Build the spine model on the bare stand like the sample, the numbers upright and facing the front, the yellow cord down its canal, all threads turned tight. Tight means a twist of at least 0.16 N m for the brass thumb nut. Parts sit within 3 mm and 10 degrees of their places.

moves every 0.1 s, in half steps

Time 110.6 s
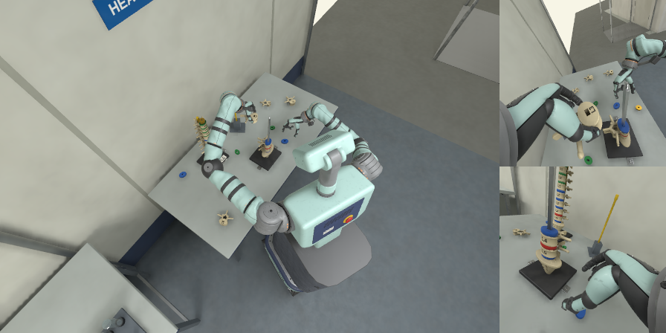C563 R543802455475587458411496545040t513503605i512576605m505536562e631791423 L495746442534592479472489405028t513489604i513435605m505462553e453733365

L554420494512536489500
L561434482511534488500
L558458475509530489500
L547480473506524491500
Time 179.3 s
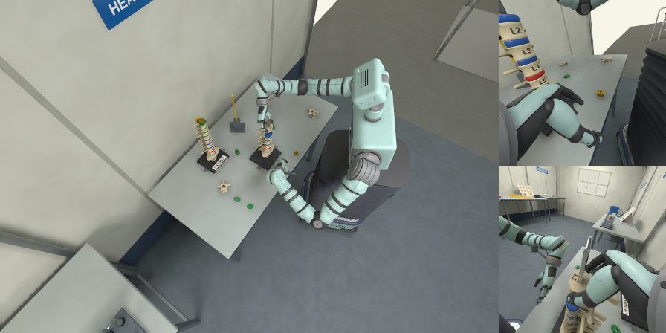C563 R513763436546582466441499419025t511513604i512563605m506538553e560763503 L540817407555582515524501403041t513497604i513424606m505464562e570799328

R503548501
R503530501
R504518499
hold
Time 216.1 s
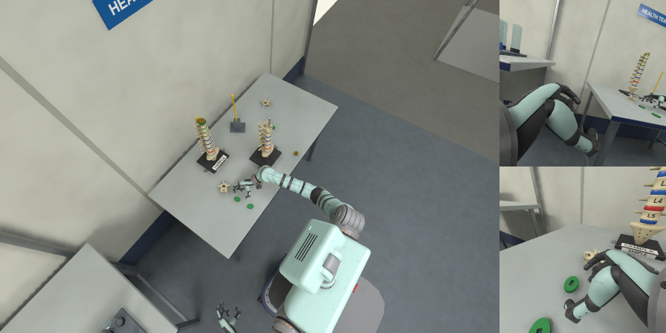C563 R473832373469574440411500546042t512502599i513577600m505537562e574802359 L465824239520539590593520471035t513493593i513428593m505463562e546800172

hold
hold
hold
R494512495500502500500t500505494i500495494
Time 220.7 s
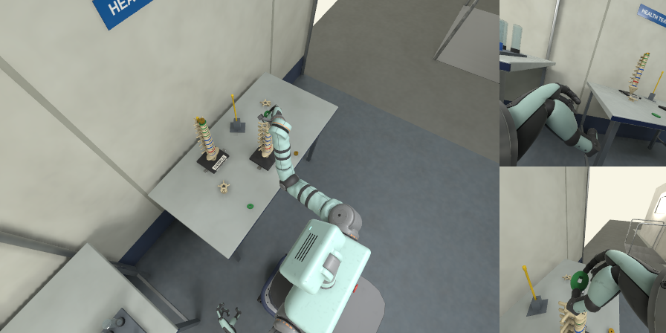C563 R511735434448573544558492581020t514516591i514561591m505538553e534771365 L465824239520539590593520471035t513493593i513428593m505463562e546800172

R523526530486504512500
R510526510
R503514501t501508497i501492497
R502502499500500500500t500505498i500495498
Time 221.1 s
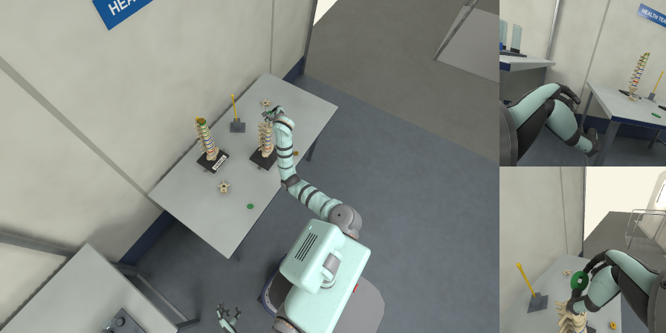C563 R513739437446573542559498580020t514516591i514561591m505538553e536772365 L465824239520539590593520471035t513493593i513428593m505463562e546800172

Rt500504498i500496499
hold
Rt500503499
R501496497496498498500
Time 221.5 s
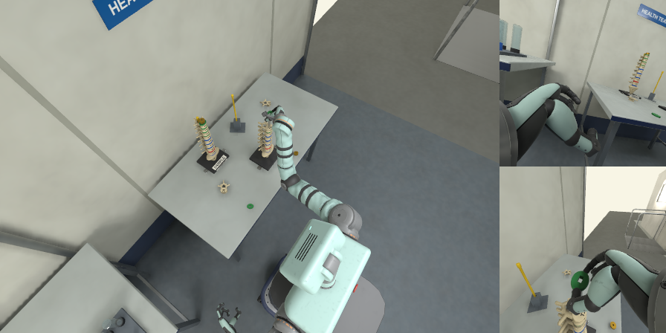C563 R513739437446573542559498581021t514516591i514562592m505538553e536772365 L465824239520539590593520471035t513493593i513428593m505463562e546800172

R501496497495498496500
R502496496494496495500
R502496496492496491500
R502498496493498493500
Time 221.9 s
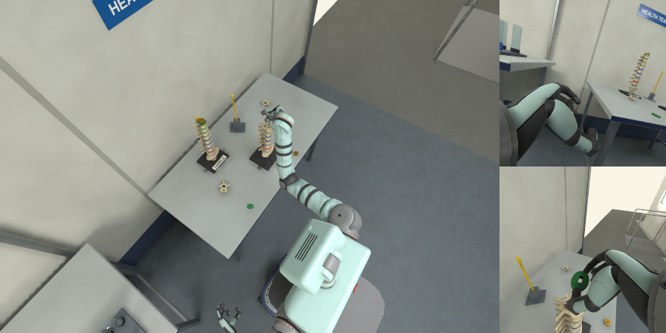C563 R513739437448577536557500582021t514516591i514562592m505538553e534769365 L465824239520539590593520471035t513493593i513428593m505463562e546800172

R502502496495498496500
R501506497
R502508499
R502508499
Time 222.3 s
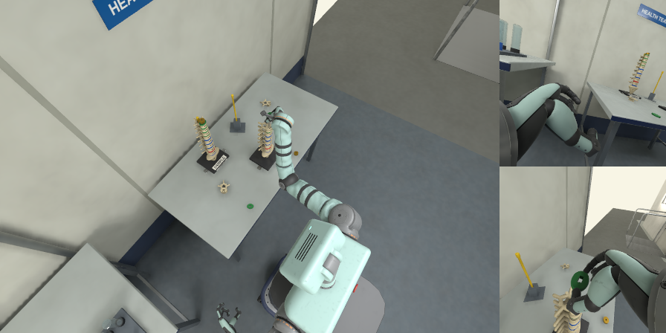C563 R512741436449579534556501583021t514516591i514562592m505538553e534770365 L465824239520539590593520471035t513493593i513428593m505463562e546800172

R503508498
R503508498
R502508499
R502508499
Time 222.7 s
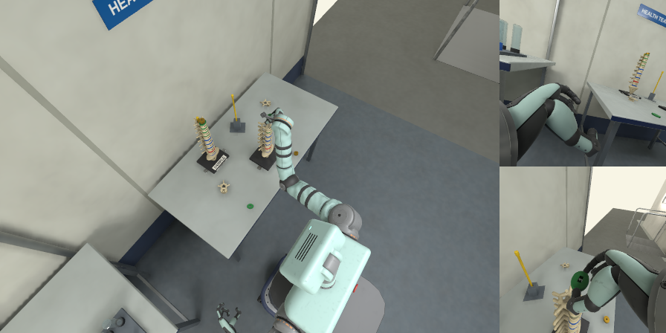C563 R513744436449579534556500583021t514516591i514562592m505538553e534772364 L465824239520539590593520471035t513493593i513428593m505463562e546800172

R502508499
R502508499
R502508499
R502508499
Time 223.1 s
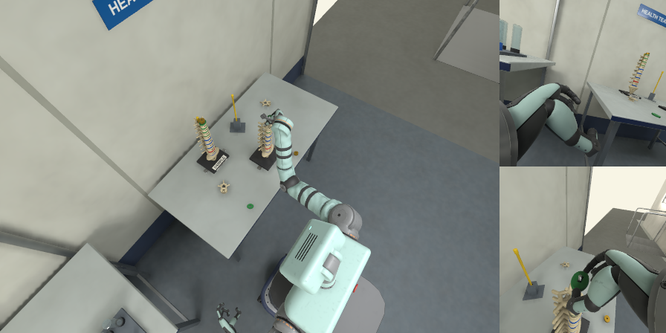C563 R513746437449579534556500583021t514516591i514562592m505538553e535774364 L465824239520539590593520471035t513493593i513428593m505463562e546800172

R502504499
hold
hold
R503524498e513522498
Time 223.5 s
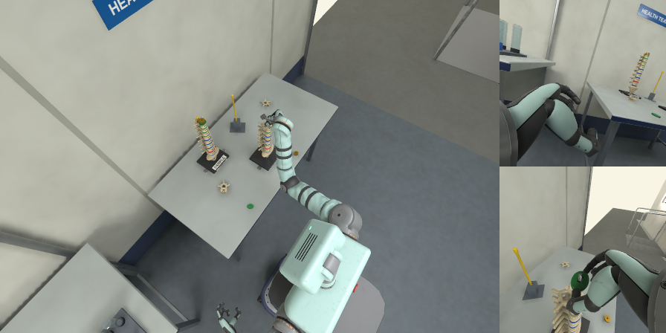C563 R513747437449579534556500583021t514516591i514561592m505538553e535774364 L465824239520539590593520471035t513493593i513428593m505463562e546800172

R502550499e524542493
R502558499e526546489
R502554499e525540487
R502540499e519530489
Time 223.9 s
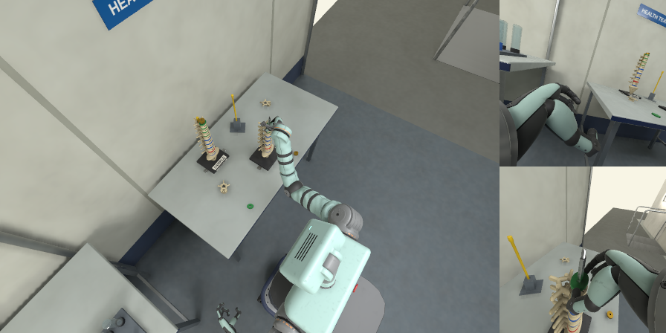C563 R513760437449579534557500583020t514516591i514561592m505538553e541784361 L465824239520539590593520471035t513493593i513428593m505463562e546800172

R501524497e513518494
R502510496
hold
Rt500504499i501494499
Rt500505498i501493498
Rt500504499i501494499
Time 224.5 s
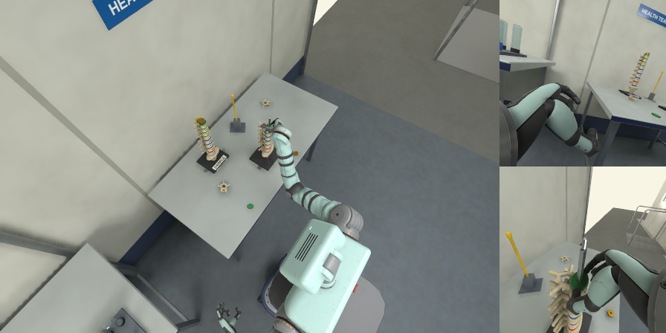C563 R513763436449579534556500583020t514516591i514561592m505538553e543786360 L465824239520539590593520471035t513493593i513428593m505463562e546800172

Rt500501500i500498500
Rt500499500i500501500
Rt500498500i500502500
Rt500498500i500502500
Rt499497500i499503500
Rt499495500i499506500m500500501
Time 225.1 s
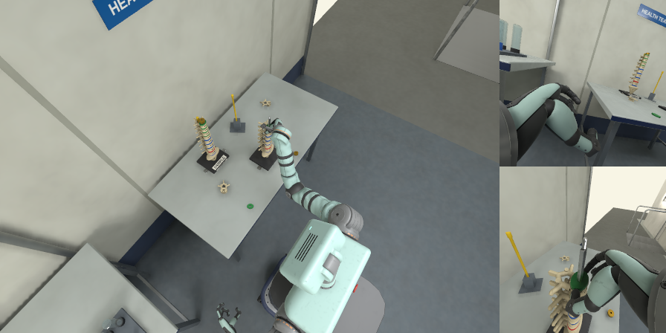C563 R513763436449579534556500583025t514513591i514564591m505538553e543786360 L465824239520539590593520471035t513493593i513428593m505463562e546800172

Rt499492503i498511503m500499505
Ri499508503m500498506
Ri500504502m500499506
R502496499m500500505
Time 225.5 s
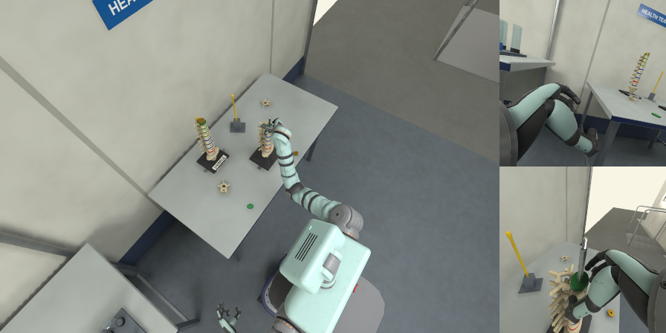C563 R513763436449579534556500583035t513506594i513573594m505536559e543786360 L465824239520539590593520471035t513493593i513428593m505463562e546800172

Rt499500500i500499500
R503494498
R510484493m500500501
R520478486501500497500
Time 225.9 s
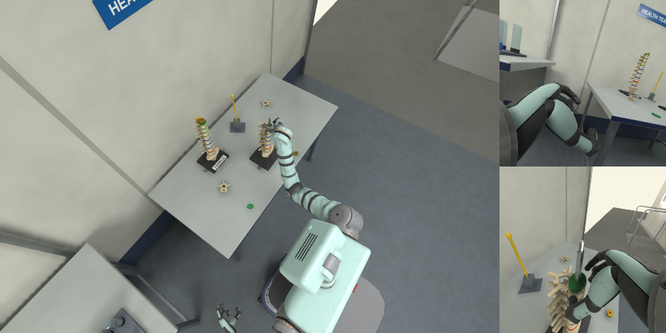C563 R514761436449579534556500583035t512506594i513572594m505536562e542786360 L465824239520539590593520471035t513493593i513428593m505463562e546800172

R532490473504494485500
R543512463509488472500
R543534456513482462500
R536548451514478456500e571562480
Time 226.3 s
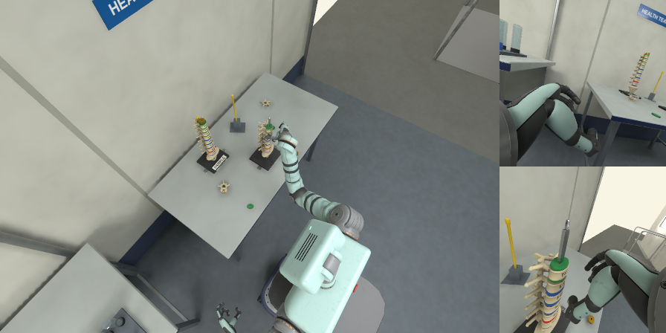C563 R523766427464586536545482587035t512506594i513572594m505536562e547793357 L465824239520539590593520471035t513493593i513428593m505463562e546800172

R525554449514474456500e580560479
R514556449512474460500e578552475
R504550453509476467500e566540476
R498542462506478474500e554528482
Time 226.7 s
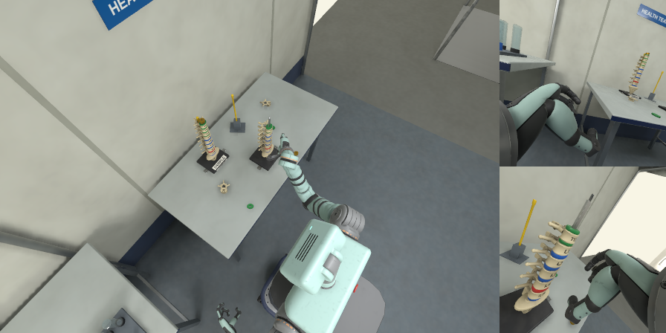C563 R525778417482590540521464591035t512506594i513572594m505536562e564804352 L465824239520539590593520471035t513493593i513428593m505463562e546800172

R496530473503484483500e538518488
R497518482502490489500
R498508490501494494500
hold
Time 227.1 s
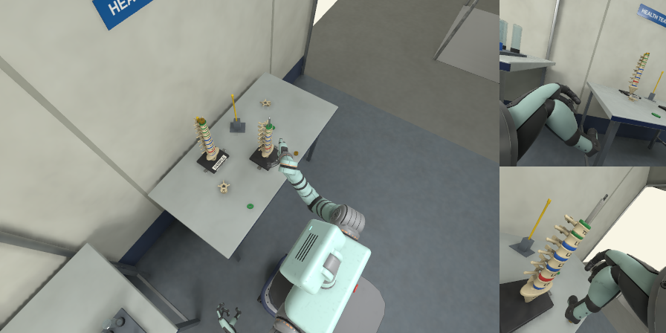C563 R525782414486591540512461591035t512506594i513572594m505536562e570807351 L465824239520539590593520471035t513493593i513428593m505463562e546800172

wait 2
Ri500501501
Rt501497505i500505506
Rt502491509i499511509
Rt502486509i500514508
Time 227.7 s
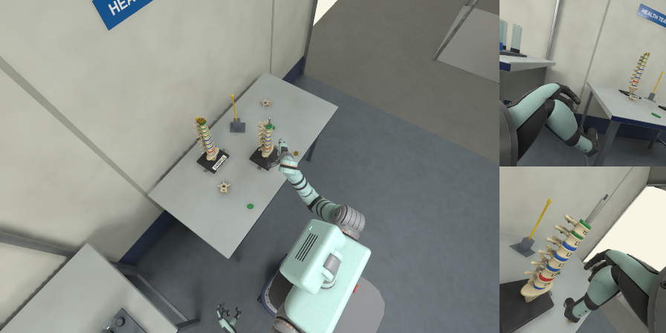C563 R525782414486591540512462592042t513503598i512578600m505536562e570807351 L465824239520539590593520471035t513493593i513428593m505463562e546800172

Rt501487505i501511504
hold
Rt499497500
Rt498498500
hold
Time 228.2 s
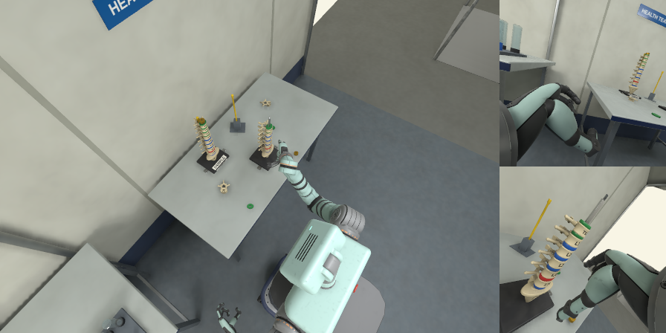C563 R525782414486591540513462592060t513490603i513588604m505536562e570807351 L465824239520539590593520471035t513493593i513428593m505463562e546800172

hold
R498506490501494494500t500502501i500498501
R492518481504488488500t500507501i499493501
R484530470505480482500t500512501i499488501
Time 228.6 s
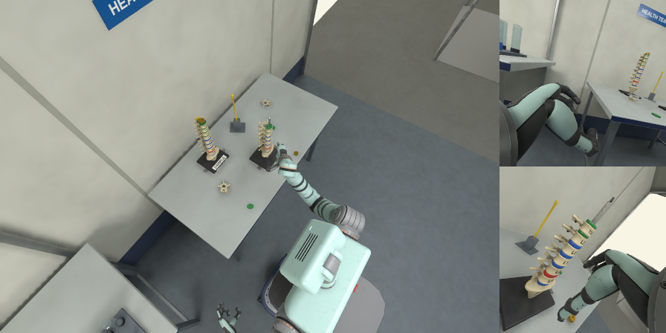C563 R523785411489591541504459591055t512492604i513583605m505536562e572808350 L465824239520539590593520471035t513493593i513428593m505463562e546800172

R475540461507472478500t500512501i499488500
R463550453508466473500i500496500e552504501
R449556448507460471500t500506499i500496500e545496508
R438556446506456469500t500504498e531492513
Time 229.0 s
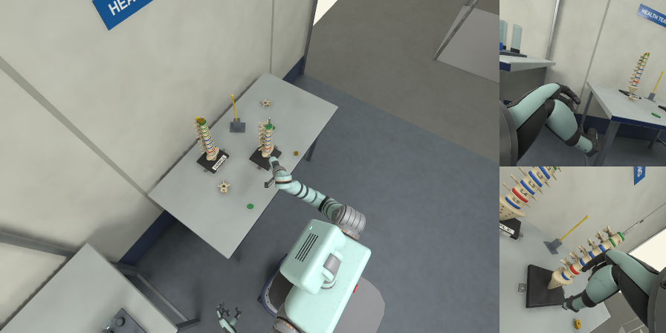C563 R514796401497590544471457585038t513504605i512574606m505536562e582809350 L465824239520539590593520471035t513493593i513428593m505463562e546800172

R432554447504454471500t500497500i500494500e516488520
R427552451505452472500t500499500i500499500
R424546453505452472500t500503500i500499500
R419542456505452472500t501511500i501494500m500500499
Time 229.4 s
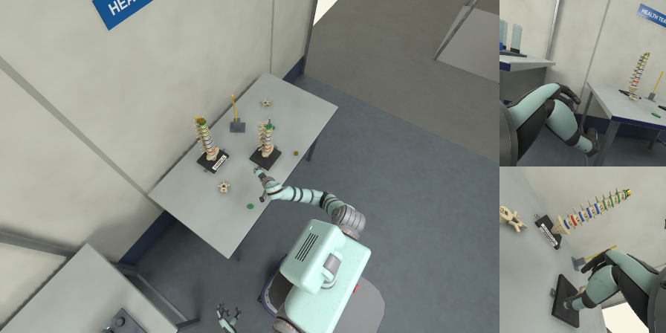C563 R498808391501588548435464567035t513506605i512571606m505536562e583806354 L465824239520539590593520471035t513493593i513428593m505463562e546800172

R416540459506452474500t500501500i500501500m500500501
R414538460506452474500t500502500i500498500m499500500e456470535
R413534463508452473500t500497500i500504500m500500501e449466535
R413532465509452474500e442464528
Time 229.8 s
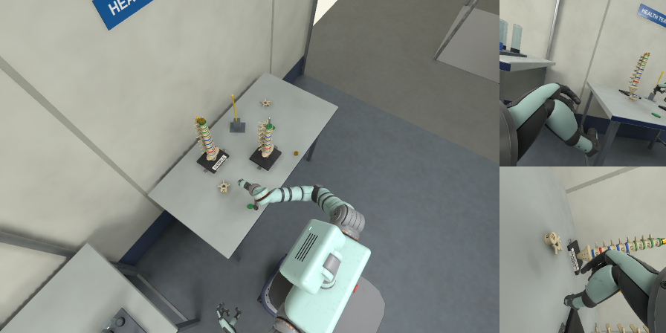C563 R479817382501584554410477537033t513508605i513570606m505536562e573800361 L465824239520539590593520471035t513493593i513428593m505463562e546800172

R411530469510454476500e435464523
R412528471510454476500
R417526475511456478500
R429522481512464482500
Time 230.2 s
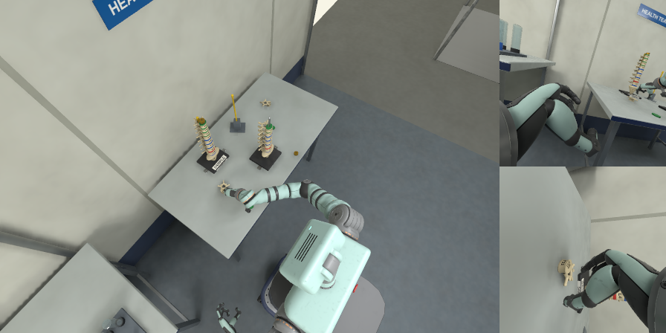C563 R462823377498580560401491508034t513507605i513572606m505536563e558793364 L465824239520539590593520471035t513493593i513428593m505463562e546800172

R440518488510470486500
R457514494505478489500
R472512498503486493500
hold
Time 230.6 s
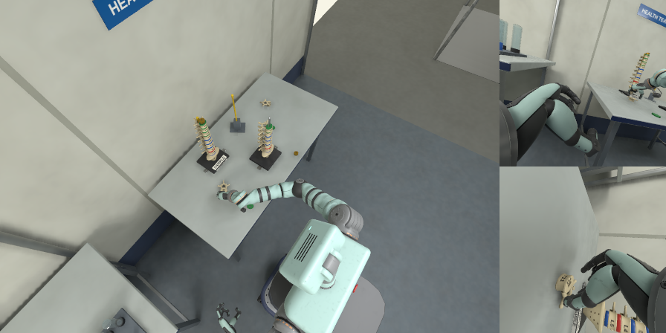C563 R452828376495576564400501491034t513507605i513572606m505536563e550788363 L465824239520539590593520471035t513493593i513428593m505463562e546800172

R497498499
hold
hold
R500510510t500501500i500498500
R496524519t500503500i500496500
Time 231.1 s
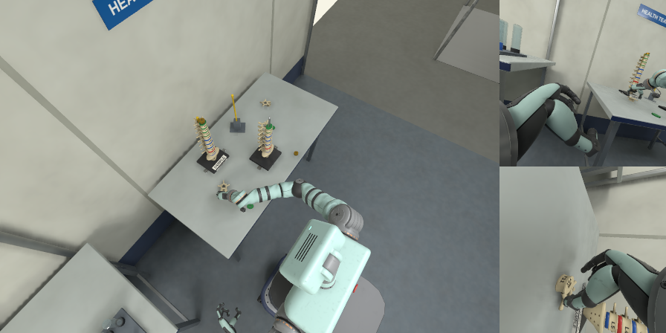C563 R451829377494577564400501491034t513507605i513572606m505536563e549788363 L465824239520539590593520471035t513493593i513428593m505463562e546800172

R492530520
R492530520i500496500
R496522515t500502500i500495500
R498510508t500503500i500495500
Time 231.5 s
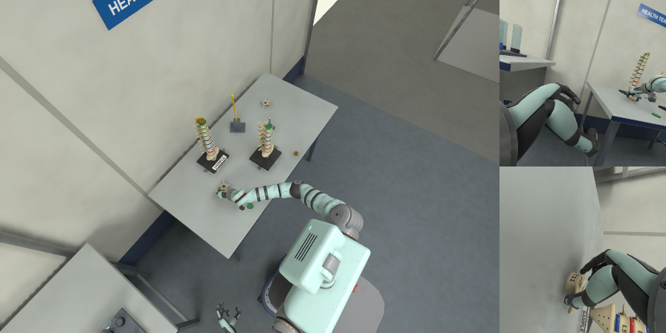C563 R449836381495577564400501491029t513510605i513567606m505536563e547788362 L465824239520539590593520471035t513493593i513428593m505463562e546800172

R499502503i500495500
Rt500504500i500494500
Rt499504500i500494500
Rt499505500i500494500
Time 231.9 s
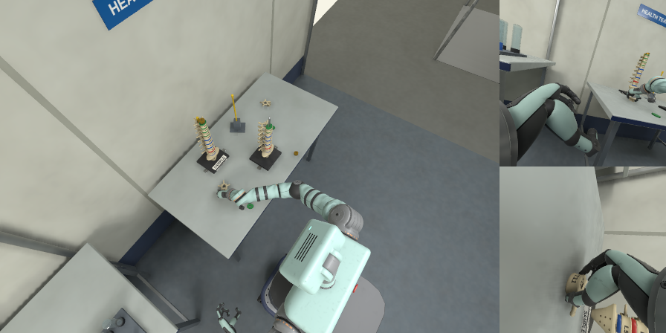C563 R449837381494577564400500491023t513513605i513561606m505536563e547788362 L465824239520539590593520471035t513493593i513428593m505463562e546800172

Rt500504499i500495499
Rt501510498i501490497m500500498
Rt501516496i502484495m500500497
Rt501517496i502484495
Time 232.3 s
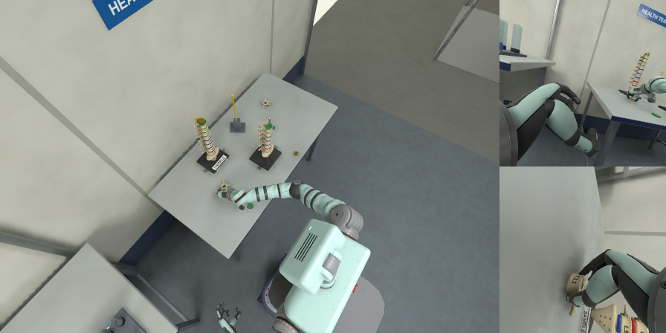C563 R449837381494577564400500491021t513514605i513559605m506536561e547788362 L465824239520539590593520471035t513493593i513428593m505463562e546800172

Rt501518496i502484495m500500497
Ri502484496m500500497
hold
R502484499m500500497
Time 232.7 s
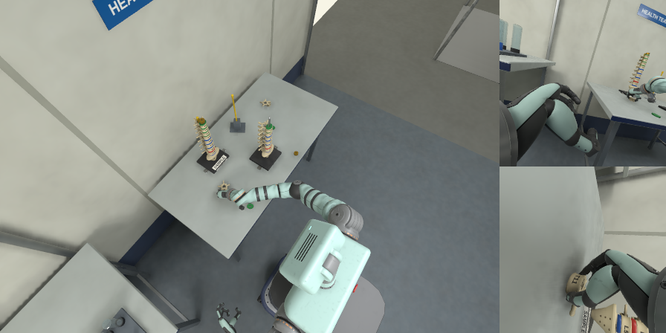C563 R449837381494577564400500491021t513514604i512559605m506536558e547788362 L465824239520539590593520471035t513493593i513428593m505463562e546800172

R502466499
R501440502497504495500
R502416506496508488500i503483495m500500498e482460520
R508394512494508480500
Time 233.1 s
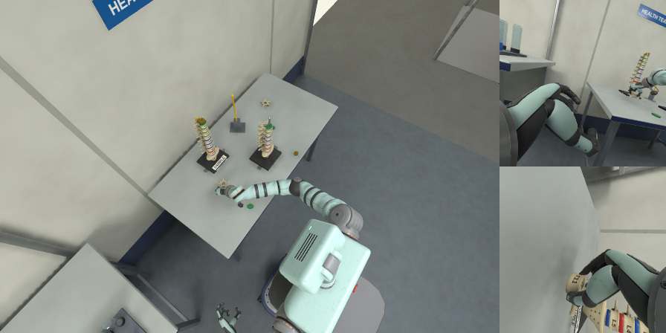C563 R449825382499578563400504493021t513514604i512559605m506536555e545784365 L465824239520539590593520471035t513493593i513428593m505463562e546800172

R514380517491508477500
R523376523491506477500m500501498
R532378529494502477500
R540380533495496482500
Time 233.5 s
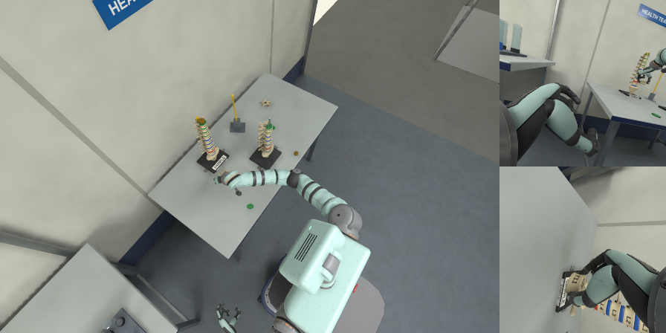C563 R454799387515580558402521496021t513514604i513559605m506537553e542771370 L465824239520539590593520471035t513493593i513428593m505463562e546800172

R546384539495494486500
R551388542498490490500
R556392546500486493500
R561394550502480496500
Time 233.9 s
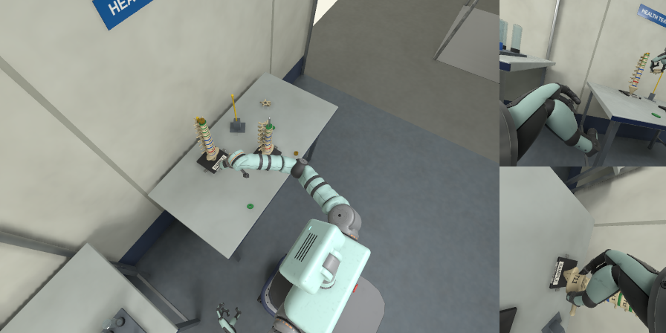C563 R463778394517580558405528489021t513514604i513559605m506537553e547760378 L465824239520539590593520471035t513493593i513428593m505463562e546800172

R565398552502478499500
R571404553502474503500
R574406554502472506500
R576410557501470509500
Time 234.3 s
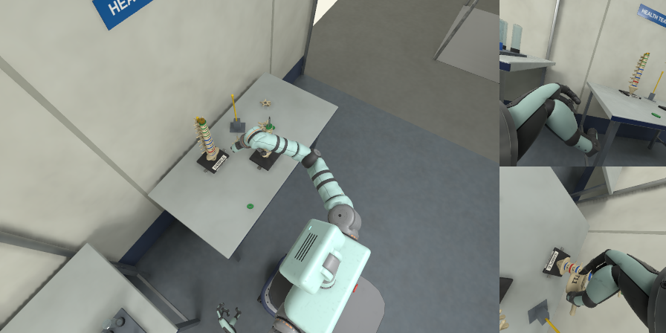C563 R479755408502579561408526470021t513514604i513559605m506537553e559750384 L465824239520539590593520471035t513493593i513428593m505463562e546800172

R580416559501466512500
R584422561501462516500t502517497
R586426565501462519500
R587436566498460521500
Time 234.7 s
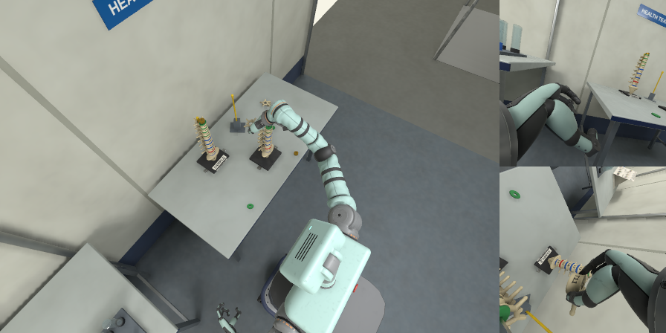C563 R496738421476578558418516445021t513514604i513559605m506537553e573745387 L465824239520539590593520471035t513493593i513428593m505463562e546800172

R585452563496460519500e523486501
R572474555496464519500
R557496543496470515500
R535514527497482509500
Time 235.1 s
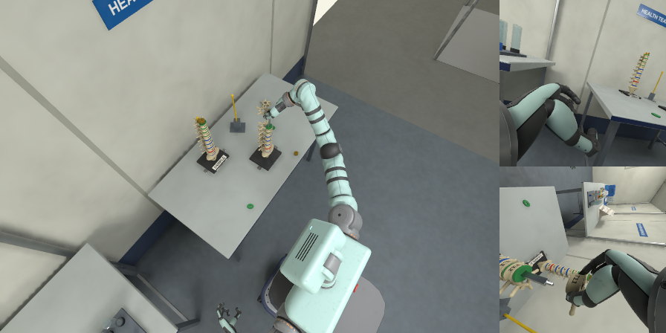C563 R510732433452574546433503426021t513514604i513558605m506537553e578742388 L465824239520539590593520471035t513493593i513428593m505463562e546800172

R517520510498492504500
R506512501500498500500
hold
hold
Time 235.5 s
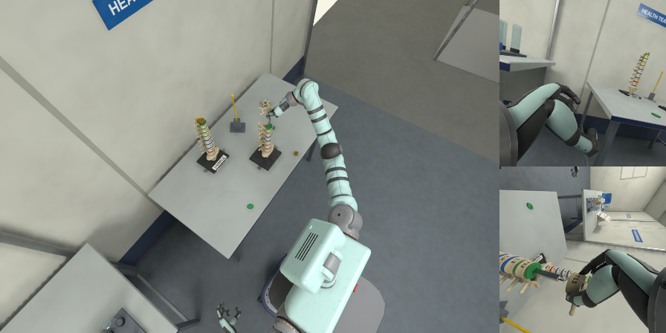C563 R513735436446573542438500422021t513514604i513558605m506537553e579744387 L465824239520539590593520471035t513493593i513428593m505463562e546800172

hold
hold
hold
R499496496
hold
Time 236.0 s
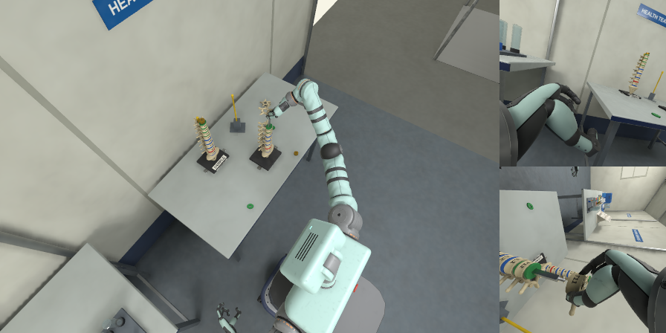C563 R513735435447573542438500422021t513514604i513558605m506537553e579744387 L465824239520539590593520471035t513493593i513428593m505463562e546800172

hold
hold
R501500494
R499504496503500501500
R501506497504500499500
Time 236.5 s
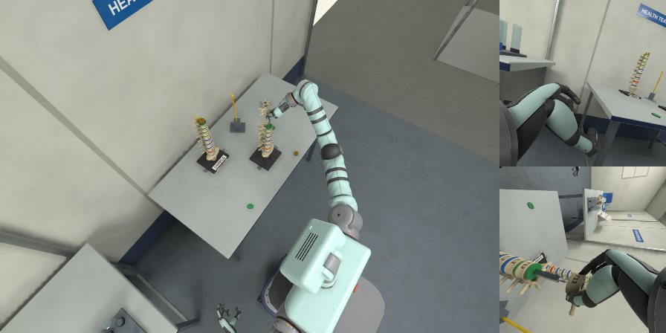C563 R513736435447573543438501422021t513514604i513558605m506537553e579745387 L465824239520539590593520471035t513493593i513428593m505463562e546800172

R501508497
R501508497
R501506497
R501506497
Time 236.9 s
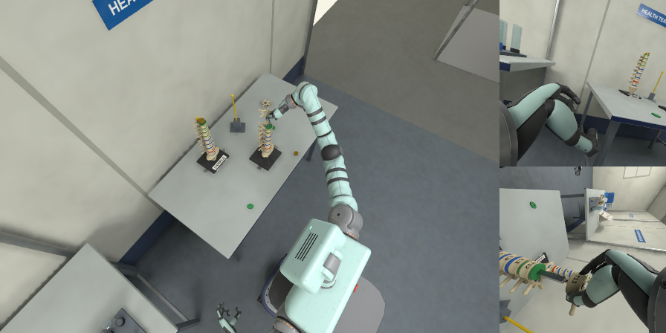C563 R513738435447573544438502422021t513514604i513558605m506537553e580747387 L465824239520539590593520471035t513493593i513428593m505463562e546800172

R499508496
R499508496
R501508497
R502508496
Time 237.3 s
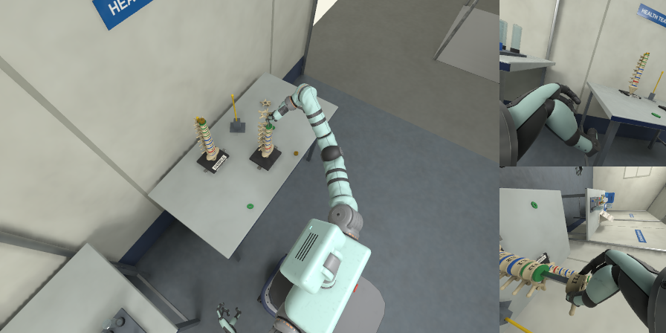C563 R513741435447573544438502422021t513514604i513558605m506537553e580749387 L465824239520539590593520471035t513493593i513428593m505463562e546800172

R502506496
R501506497
R501506497
hold
